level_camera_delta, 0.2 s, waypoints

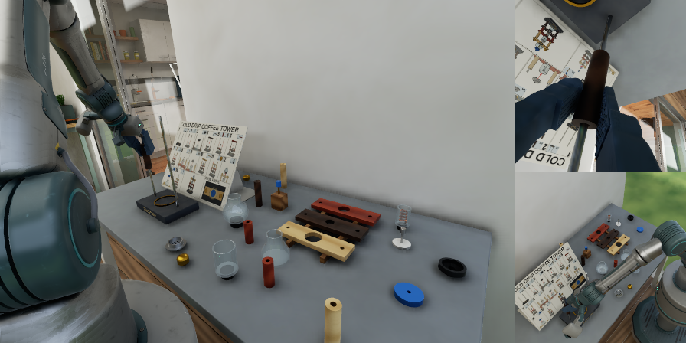R -424 217 898, 10 82 56, -98 0 19, 21. Base. Camera 423, -3 34 94, 100 7 0

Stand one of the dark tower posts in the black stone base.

R499538500500500500493 B500500500
